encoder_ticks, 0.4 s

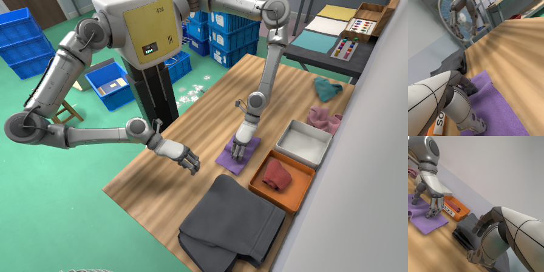R joints 30 67 -65 123 -8 -39 80, 582 -212 925, 36 16 -92, 84 37 39, 40, tips 14 23 134, 25 79 135, 7 79 135, -11 79 132. L joints 82 39 -123 87 -6 5 91, 607 37 822, 0 -1 -100, -31 95 -1, 73, tips 12 -12 136, 24 -98 137, 6 -103 135, -12 -102 131. Torso joints 773. Base. Camera 955 -396 1601, -51 36 -78, 64 76 -7
2391,2812,1307,3449,1953,1604,2954,40,14,23,134,25,79,135,7,79,135,-11,79,132,2979,2490,647,3042,1985,2100,3084,73,12,-12,136,24,-98,137,6,-103,135,-12,-102,131,773,0,0,2048

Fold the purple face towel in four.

2391,2812,1307,3449,1953,1604,2954,40,14,22,134,25,79,135,7,79,135,-11,79,131,2977,2489,648,3040,1985,2101,3083,54,12,-22,133,24,-88,136,6,-93,135,-12,-94,131,772,0,0,2048
